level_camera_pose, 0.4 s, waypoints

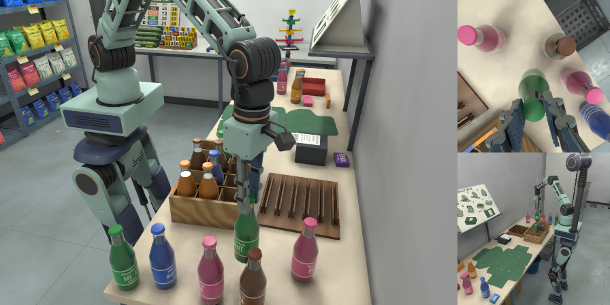R 39 420 518, 0 100 0, -57 0 -82, 26. Base. Camera 655, 0 52 86, 100 0 0
R510605380500600500443500418026 B500500500

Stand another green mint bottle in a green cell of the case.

R510589396500600500443500418014
